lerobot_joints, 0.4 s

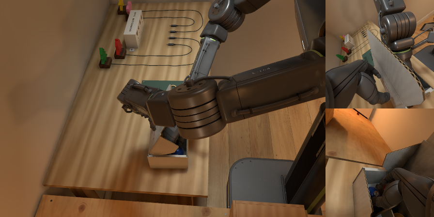R joints 47 8 -99 66 29 -26 42, 452 101 61, -4 9 -99, 67 74 4, 11, tips 12 22 105, 13 56 106, 6 37 61, -8 34 53, -18 33 49. L joints 84 22 -122 71 121 -43 -51, 518 88 187, -12 25 -96, -6 96 26, 25, tips 12 -13 104, 12 -65 105, 5 -37 62, -8 -34 56, -18 -33 50. Torso joints 934. Base. Camera 344 646 983, 15 -61 -78, -99 -12 -10
{"right_j1.pos": 47.5, "right_j2.pos": 8.0, "right_j3.pos": -98.8, "right_j4.pos": 65.7, "right_j5.pos": 29.5, "right_j6.pos": -25.7, "right_j7.pos": 42.3, "right_grip.pos": 14, "right_thumb_x.pos": 12.2, "right_thumb_y.pos": 22.3, "right_thumb_z.pos": 105.0, "right_index_x.pos": 12.6, "right_index_y.pos": 55.7, "right_index_z.pos": 105.8, "right_middle_x.pos": 5.5, "right_middle_y.pos": 36.6, "right_middle_z.pos": 61.0, "right_ring_x.pos": -8.0, "right_ring_y.pos": 34.1, "right_ring_z.pos": 53.0, "right_little_x.pos": -18.1, "right_little_y.pos": 32.7, "right_little_z.pos": 48.7, "left_j1.pos": 83.6, "left_j2.pos": 21.6, "left_j3.pos": -122.3, "left_j4.pos": 70.6, "left_j5.pos": 121.4, "left_j6.pos": -43.2, "left_j7.pos": -51.4, "left_grip.pos": 32, "left_thumb_x.pos": 12.5, "left_thumb_y.pos": -13.1, "left_thumb_z.pos": 104.2, "left_index_x.pos": 12.2, "left_index_y.pos": -65.5, "left_index_z.pos": 104.9, "left_middle_x.pos": 5.3, "left_middle_y.pos": -36.8, "left_middle_z.pos": 62.5, "left_ring_x.pos": -7.9, "left_ring_y.pos": -33.9, "left_ring_z.pos": 55.7, "left_little_x.pos": -18.1, "left_little_y.pos": -33.0, "left_little_z.pos": 49.7, "t1.pos": 933.6, "forward.pos": 0.0, "left.pos": 0.0, "turn_left.pos": 0.0}

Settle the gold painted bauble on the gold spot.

{"right_j1.pos": 48.8, "right_j2.pos": 9.7, "right_j3.pos": -98.5, "right_j4.pos": 69.5, "right_j5.pos": 29.8, "right_j6.pos": -28.4, "right_j7.pos": 42.5, "right_grip.pos": 14, "right_thumb_x.pos": 12.3, "right_thumb_y.pos": 22.4, "right_thumb_z.pos": 105.0, "right_index_x.pos": 12.5, "right_index_y.pos": 55.7, "right_index_z.pos": 105.8, "right_middle_x.pos": 5.5, "right_middle_y.pos": 36.7, "right_middle_z.pos": 62.1, "right_ring_x.pos": -8.0, "right_ring_y.pos": 34.1, "right_ring_z.pos": 55.4, "right_little_x.pos": -17.7, "right_little_y.pos": 32.9, "right_little_z.pos": 50.1, "left_j1.pos": 83.6, "left_j2.pos": 21.6, "left_j3.pos": -122.3, "left_j4.pos": 70.6, "left_j5.pos": 121.4, "left_j6.pos": -43.2, "left_j7.pos": -51.4, "left_grip.pos": 31, "left_thumb_x.pos": 12.3, "left_thumb_y.pos": -12.7, "left_thumb_z.pos": 104.2, "left_index_x.pos": 12.1, "left_index_y.pos": -65.5, "left_index_z.pos": 104.9, "left_middle_x.pos": 5.2, "left_middle_y.pos": -36.8, "left_middle_z.pos": 62.6, "left_ring_x.pos": -8.0, "left_ring_y.pos": -33.9, "left_ring_z.pos": 55.9, "left_little_x.pos": -17.6, "left_little_y.pos": -32.8, "left_little_z.pos": 49.3, "t1.pos": 933.6, "forward.pos": 0.2, "left.pos": 0.1, "turn_left.pos": 0.0}
